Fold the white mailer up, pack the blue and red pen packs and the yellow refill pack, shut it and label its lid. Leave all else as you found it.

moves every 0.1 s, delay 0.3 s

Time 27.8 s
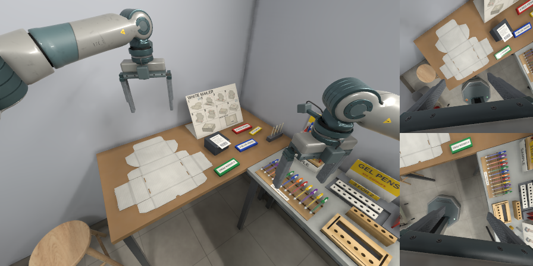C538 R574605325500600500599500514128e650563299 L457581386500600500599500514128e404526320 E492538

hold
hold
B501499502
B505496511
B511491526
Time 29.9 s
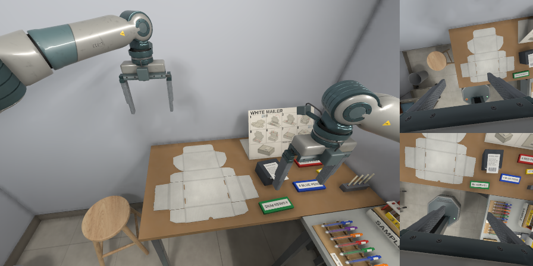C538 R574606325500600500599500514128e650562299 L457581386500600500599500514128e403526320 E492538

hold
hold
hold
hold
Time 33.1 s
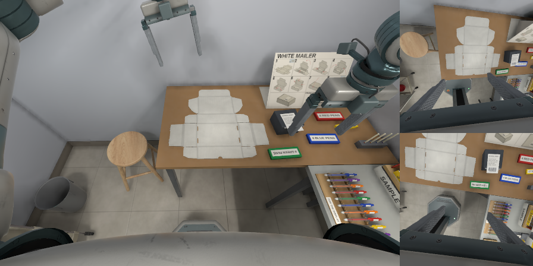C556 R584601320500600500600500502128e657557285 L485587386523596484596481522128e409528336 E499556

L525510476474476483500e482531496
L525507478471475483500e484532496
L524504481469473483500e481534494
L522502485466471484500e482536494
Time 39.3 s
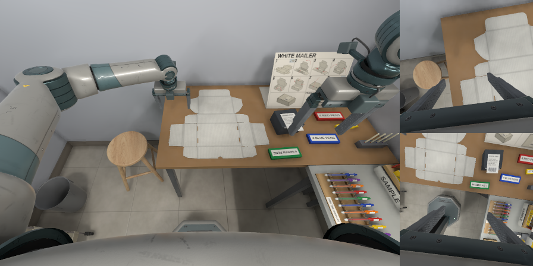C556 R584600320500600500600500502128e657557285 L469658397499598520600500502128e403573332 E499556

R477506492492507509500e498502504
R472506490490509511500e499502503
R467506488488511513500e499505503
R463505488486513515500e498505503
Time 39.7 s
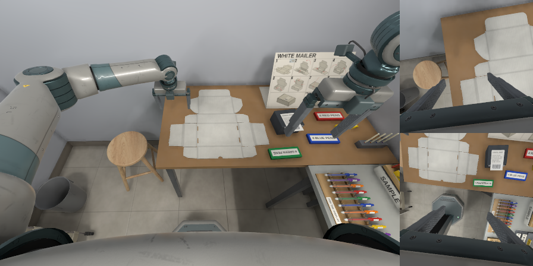C556 R581602319495600496600505499128e657558286 L469658397499598520600500502128e403573333 E499556

R459504488483516516500e496507505
R455501489480519517500e497506505
R452498490478522517500e496507506
R449495494475525517500e496509506
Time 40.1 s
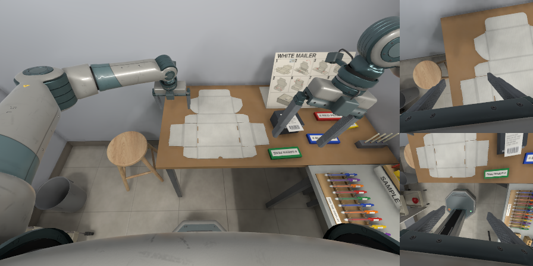C556 R570604316479596483597518484128e657558287 L469658397499598520600500502128e403573332 E499556

R448492499473527517500e496509506
R448489506469530517500e496510506
R449488514467533517500e496510505
R452488524464536516500e495511505
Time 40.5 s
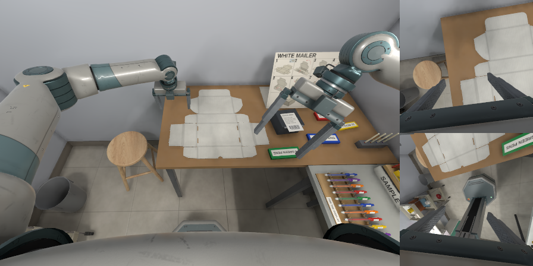C556 R554605312455583468585528455128e655561288 L469658397499598520600500502128e403573332 E499556

R456490536461539514500e495512505
R462495547458541513500e495512505
R470502558456543511500e495514504
R479512569454545510500e495513504
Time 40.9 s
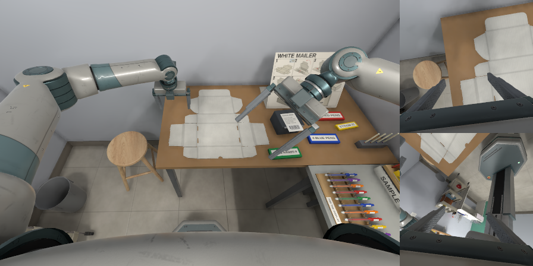C556 R537601316427558463555516418128e654564290 L469658397499598520600500502128e403573332 E499556

R489521578452547509500e493514506
R497525586451547510500e492512509
R502520591451546511500e489510514
R506515593452544513500e486509518
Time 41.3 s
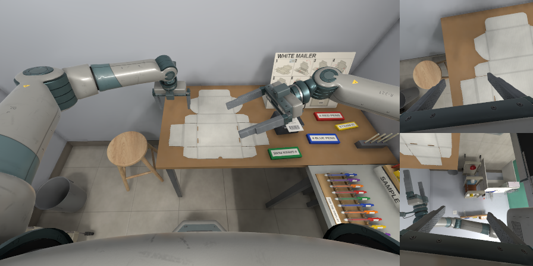C556 R525601335407531482509472405128e652568292 L469658397499598520600500502128e403573332 E499556

R510515592453542514500e484507521
R516521588454542514500e483506522
R522530582454542514500e482506522
R528539574455542514500e481507522
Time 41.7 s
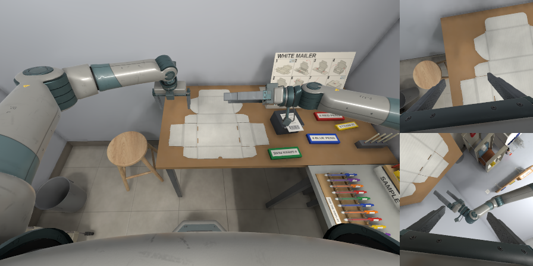C556 R525609366404520520472422444128e649571296 L469658397499598520600500502128e403573332 E499556

R532546564455541514500
R535553553456540513500
R536557542457540512500
R537559530458540511500
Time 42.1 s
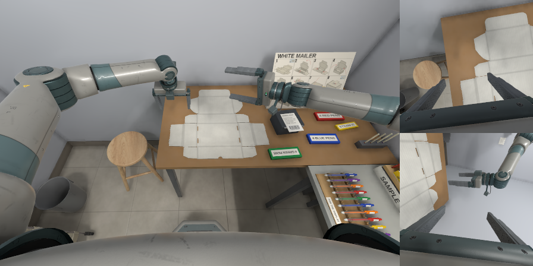C556 R533621399422528556479404518128e642573305 L469658397499598520600500502128e403573332 E499556

R536559518459540510500
R537555509460540510500
R537544502462541510500
R535529498466541510500
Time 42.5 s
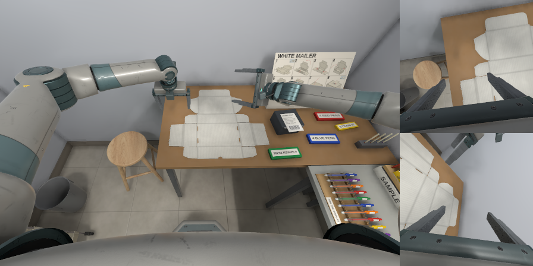C556 R544638413442548567508422563128e637574310 L469658397499598520600500502128e403573332 E499556

R533517494471540508500e488496512
R529511490475538507500e489494512
R527507487477536506500
R523505485479533505500
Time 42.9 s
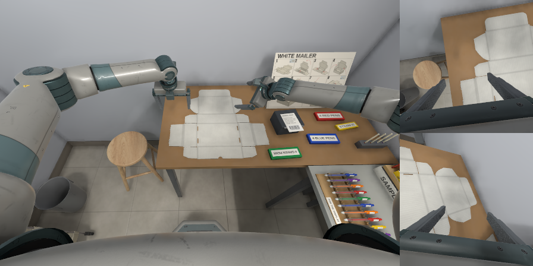C556 R559656415469574559557465574128e631574315 L469658397499598520600500502128e403573332 E499556

R519502483481531504500
R516501482483528503500
R513500481484525503500
R511499481486522502500
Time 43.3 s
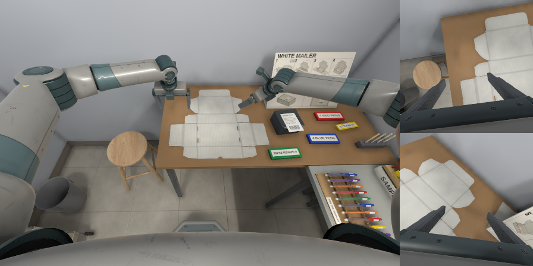C556 R567659412484586548584486553128e630572317 L469658397499598520600500502128e403573332 E499556

R509497482488520501500
R507497484490517501500
R505497487491514500500
R504497489493511500500
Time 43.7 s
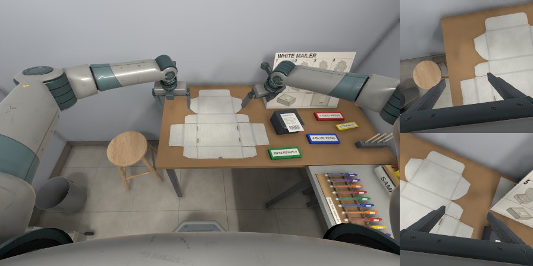C556 R573659406494594533597498525128e628571319 L469658397499598520600500502128e403573332 E499556

R502497491495508500500
R501497494497505500500
R500498496
hold
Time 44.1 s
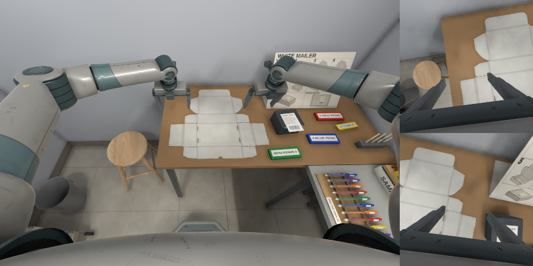C556 R575659401499597523600500505128e627570320 L469658397499598520600500502128e403573332 E499556

hold
hold
hold
hold
R499498498
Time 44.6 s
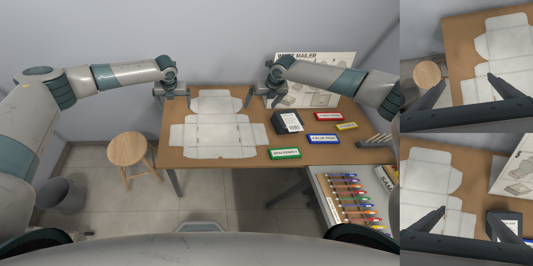C556 R575659399499598521600500502128e627570320 L469658397499598520600500502128e403573332 E499556

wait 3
R499511499500500500463e494505503 L499512500501500500463
R499524500500500500460e490511505 L499525500501500500460
R499541500500500500460e486520505 L500542500500500500460
R500549502500500500460e483526505 L500549501500500500460
R500547501500500500460 L500547501500500500460
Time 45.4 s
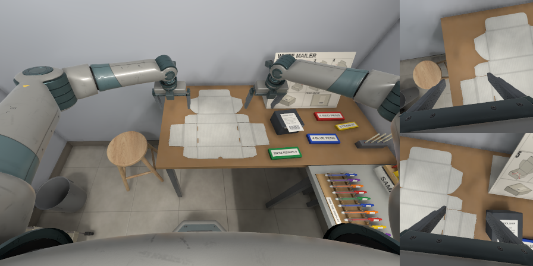C556 R575659399499598521600500502108e627570320 L469659397499598521600500502126e404573332 E499556

R499538501501500500460 L499538501501500500460
R499522499501500500473 L500522499501500499460
R499509498 L499509499501500500483
hold
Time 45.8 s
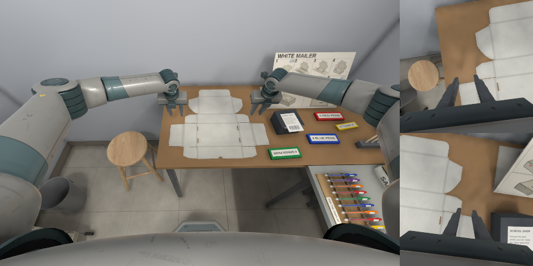C556 R575675400499598520600500502027e622578321 L469675398499598520600500502046e408582331 E499556

L499499499500500500500
hold
hold
R499508499 L499508498
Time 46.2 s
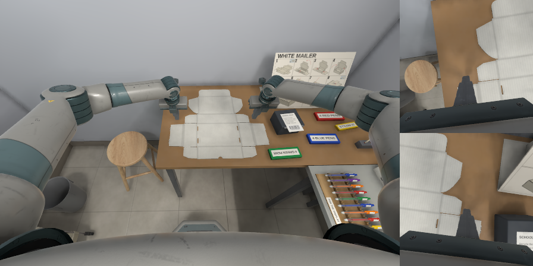C556 R575681400499598521600500502000e621581321 L469681398499598521600500502000e409586330 E499556

R499517498 L498516497
R498522498 L499522497
R498519498 L499519498
R494511498 L496512498
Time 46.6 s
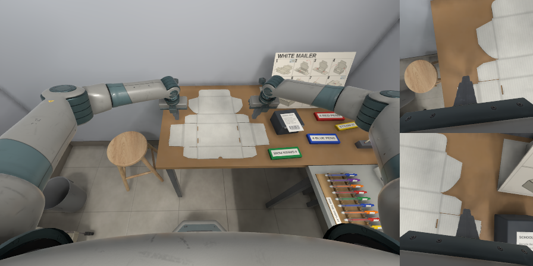C556 R575681400499598521600500502000e620581321 L469681398499598521600500502000e409586330 E499556

R490504496 L492505497
R484504493 L487505494
R478504489 L483505490
R475504484e494503503 L479505485e483499495
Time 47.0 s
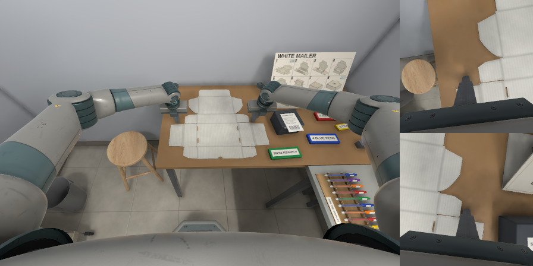C556 R575688400499598521600500502000e618585322 L469687398500598521600500502000e411590329 E499556

R473504479 L478505480
R475505474 L479505475
R477505469 L481505471
R481505466 L485505468
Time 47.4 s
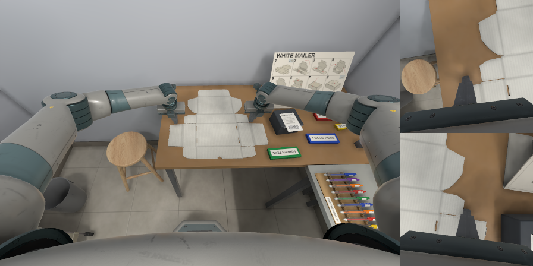C556 R570687398502597523600498502000e616585322 L465687395500598521600499502000e404589327 E499556

R487505466497500502500 L489505467
R491505467 L493505469
R494505469 L495505473
R497505477 L497505480
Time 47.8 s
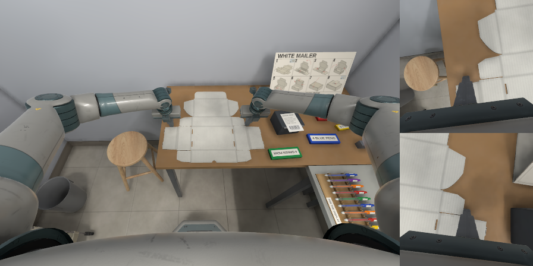C556 R565687391501597524600498502000e619585320 L461687389500597522600499502000e398589324 E499556

R498502484 L498502486
R500490490e503492501 L499489491e499492503
R501476492498498500510e507484501 L502476494497501500515e499485506
R498468488501490500508 L516470494496501500500e508484511
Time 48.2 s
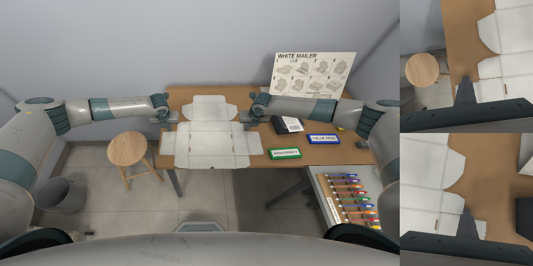C556 R563687384500597523600499502000e622586318 L460687382500597523600500502000e394589322 E499556

R493471478503480501503 L532476489494500500524e522490515
R487480464504470501500 L552487482492500500500
R483485457505464501510 L564494478490500500523
R480488451506460501500 L571498474489500500500
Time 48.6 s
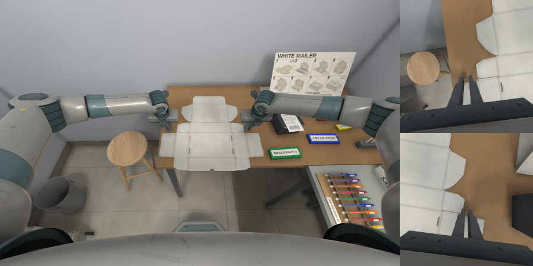C556 R563681381499598522600500505006e626582317 L461681379500598520600500502015e393586323 E499556

R479489449507459502510 L569501474489500500508e562509516
R477490449507458501500 L555510478491500500500
R474491449509459500515e512493489 L538520485494500500500
R469494451512460498500 L519528491496500500500
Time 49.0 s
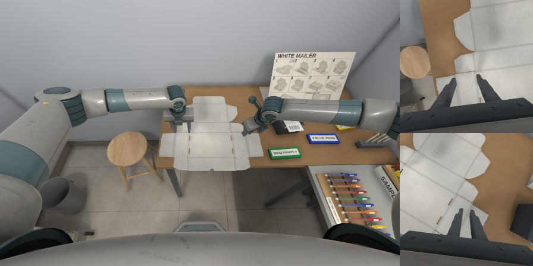C556 R557675365487596526587499550031e636577309 L484679372500600508600500502070e413588331 E499556

R464497454515461497518 L508528496
R459501456518463496500 L501519498
R456504459521464495515 L499509499
R455508462521467495500
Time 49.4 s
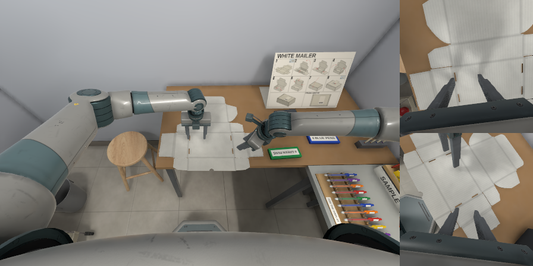C556 R548672348474593528552489585061e639577306 L497686367499600500600501502070e425593332 E499556

R456512467520471496500
R463520477514480497500e477532506
R472525487508489499500
R484520496
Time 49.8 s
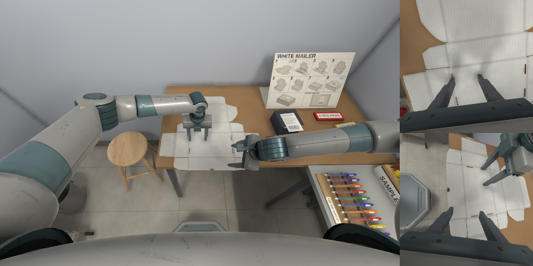C556 R535674336467587536516468593079e636584307 L498687368500600500600500502070e426594332 E499556

hold
hold
hold
R500500500
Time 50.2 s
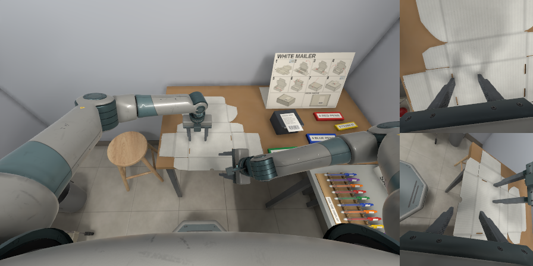C556 R525682330462583540498456590079e629595308 L498688368500600500600500502070e426594332 E499556

hold
R499504501
R499510503
R498516506500501500500
R498518510
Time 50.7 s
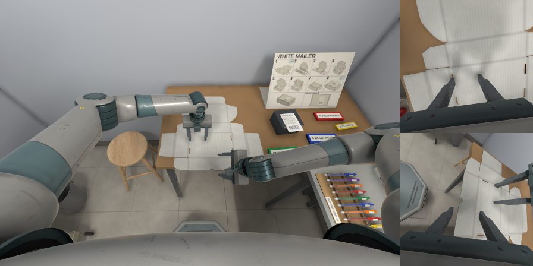C556 R524683330462583540498456590079e629595308 L498688368500600500600500502070e426594332 E499556

R497514513 L498508499
R498509516
R499500515
R500491510
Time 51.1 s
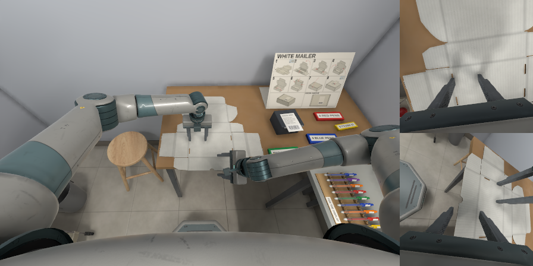C556 R524688333462583540499456590079e627598308 L498688368500600500600500502070e426594332 E499556

R500484506
R500480506e501485509
R500479509
R499478511
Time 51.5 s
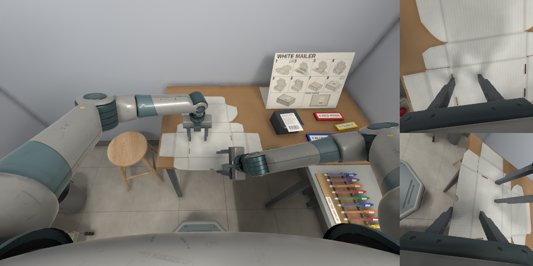C556 R524687337462583540499456590080e627596310 L498688368500600500600500502070e426594332 E499556

R499479513
R498480515 L498508498
R498485512
R498491506
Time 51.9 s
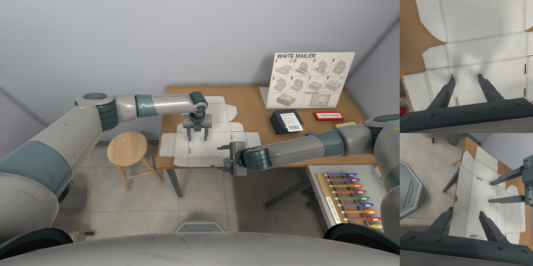C556 R524680339462584540499457590080e627590313 L498687368500600500600500503070e426594332 E499556

R498498499501501500478 L498508498500501500500
R498500494
R499502493501501500471
R498503490
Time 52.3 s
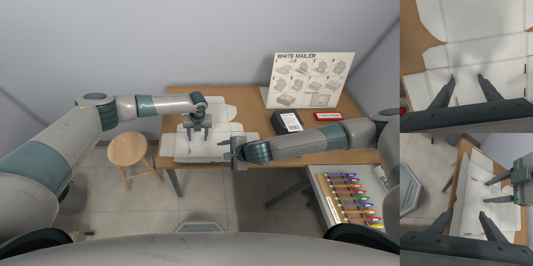C556 R524677341462584540499457590075e627588314 L498687368500600500600500503070e426594332 E499556

R499503493
hold
hold
R499499499
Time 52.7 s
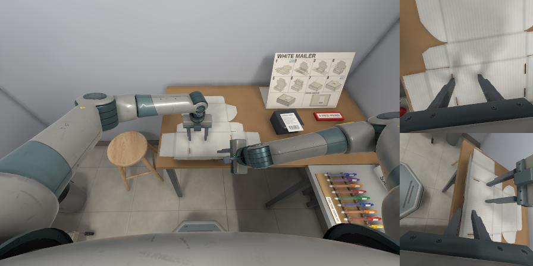C556 R524678338462583540499456590031e628590313 L498687368500600500600500503070e426594332 E499556

R499499499500500500482
hold
hold
hold
hold
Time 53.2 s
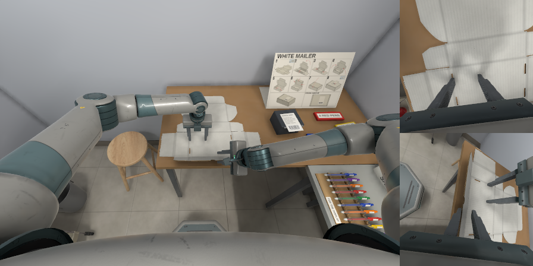C556 R524678338462583541499456590031e628591312 L498687368500600500600500503070e426594332 E499556

hold
hold
hold
R500499501500500500487
hold
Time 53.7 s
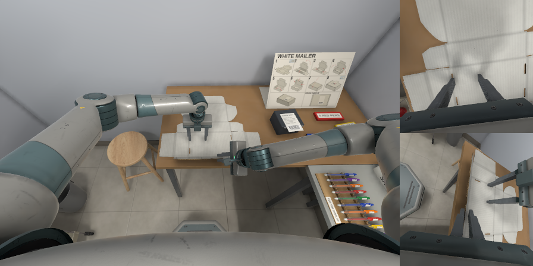C556 R524678337462583540499456590013e628591312 L498687369500600500600500503070e426594332 E499556

hold
hold
hold
hold
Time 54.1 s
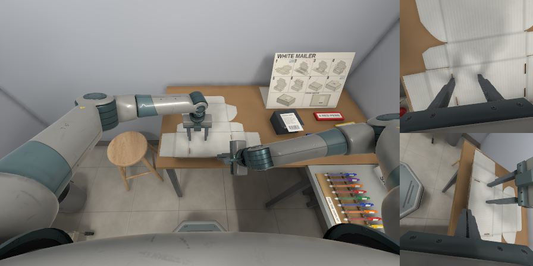C556 R524678338462583541499455590003e628591312 L498687368500600500600500503070e426593332 E499556

R500500502489500500500
R500498505479499500500
R499498507474499500500e484449536
R499499508475500500500e479446537
R500500507477500500500e475453533
R500500507478500499500e474462528
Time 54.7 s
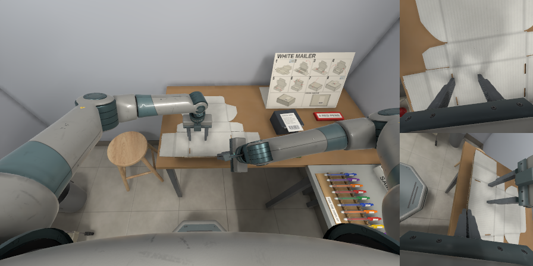C556 R524677339462588528498468595003e625581319 L498687369500600500600500503070e426594332 E499556

R500501507478500499500e477479520
R500502508478500499500e484497511
R500503507478500499500e486516505
R500503507478500499500e487528501
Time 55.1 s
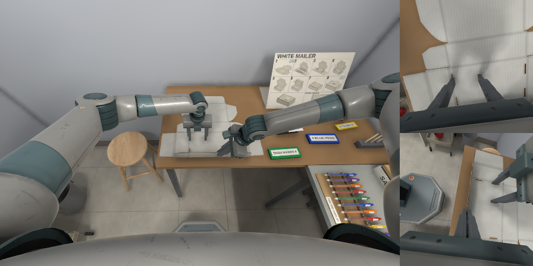C556 R524677342462592506498492600003e620569327 L498687368500600500600500503070e426594332 E499556

R500504507477500498500e483536500
R500505508474500498500e472540504
R500507508470500498500e459538509
R500507508469500499500e448535513
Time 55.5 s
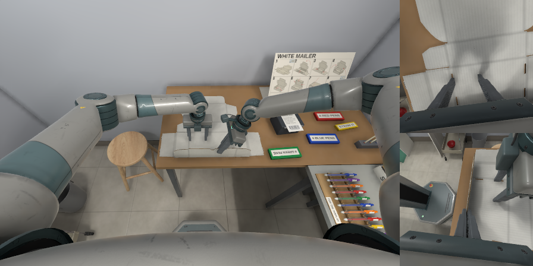C556 R523677345462591481497519598003e615571329 L498687368500600500600500503070e426593332 E499556

R499508507471500499500
R499506503482500499500 L497508498
R499502497500500499500
R500499492515500499500
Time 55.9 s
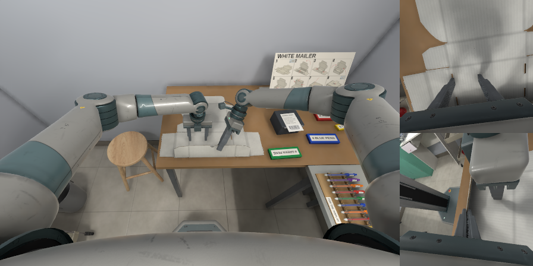C556 R524678348463579451498552585003e603583331 L498687368500600500600500503070e426593332 E499556

R500497489524500499500 L497506498
R500498488526500500500e541474490 L496500499
R500499487527500500500e537473490 L494493500
R501499486528500500500 L493486501
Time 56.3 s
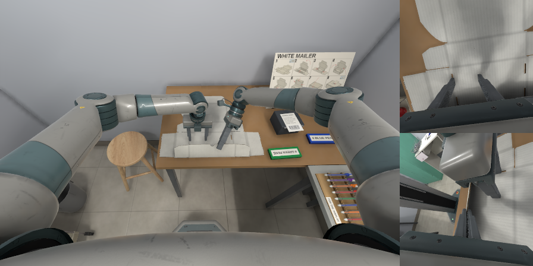C556 R523678349463576446498558582003e599586332 L498687368500600500600500503070e426593332 E499556

R501499486528500500500 L493479502
R500500486527500500500 L493472502
R500502486525499500500 L492466503500500499500
R499502487523499500500e518519481 L491462504499500498500e485478505
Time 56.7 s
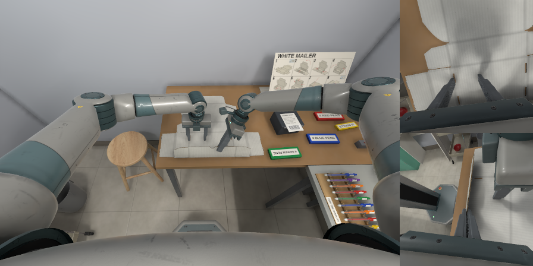C556 R523677346463589474498527596003e614575328 L497686368500600500600500502070e424592332 E499556

R499502488520499500500e518530477 L488458505498500497497e482475505
R498502491512500501500 L485449507496499492500
R498502495506500501500 L480440510493497486496
R498501498 L475435513490496480500
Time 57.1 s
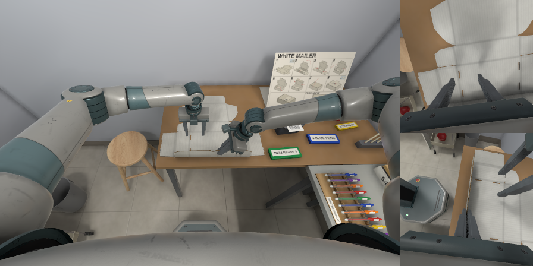C556 R524676342463593505498494600003e622574323 L494675369501600500600499502070e419587333 E499556

L473434514489496477497
L473433515488496476500
R498498498 L473433514488496475497e464488487
R499488496498500502500 L473433514488496473500e468492486
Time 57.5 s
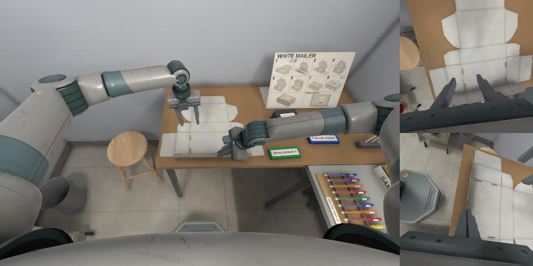C556 R524676340463591516498482598003e626580318 L487653373518598492598482506060e402577331 E499556

R500476493496500504500 L472443513488495470500e471503483
R502462491494500506500 L473468507489494466500e473524476
R503454488493500507500 L474500501491493463500e476544469
R503448485492501508500 L478531495494493463500
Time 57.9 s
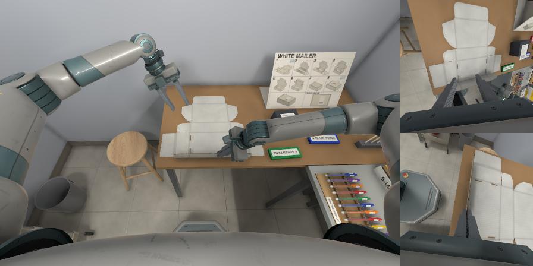C556 R524674339462591515498483599003e627578318 L478630378548586481588455515057e389574325 E499556

R503447482492502509500 L481551491497492465497
R503448480492502509500 L484561489498492466500
R504452480492502508500 L485560488498492469500
R503459481493502506500 L487551489498493474500
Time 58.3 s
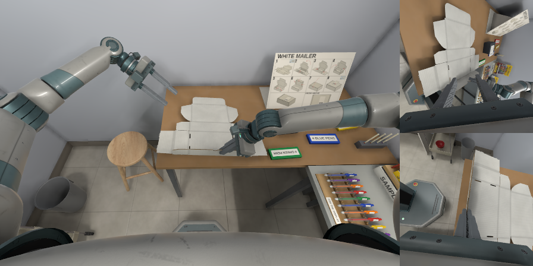C556 R525659335454589508500492600003e635567314 L469630379580556478560424526055e382591313 E499556

R503468485495502505500 L490538491499495480500
R501481490 L495522495
L498510497
L500502499500499499500
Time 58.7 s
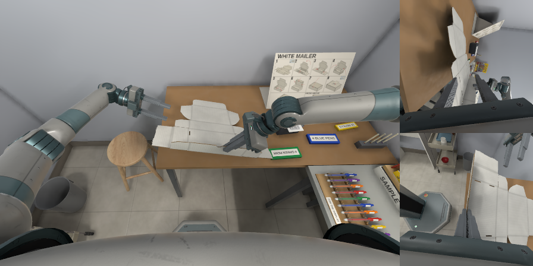C556 R526643329447585501503500600003e642560309 L464650376596523486527409532054e388611304 E499556

hold
hold
hold
hold
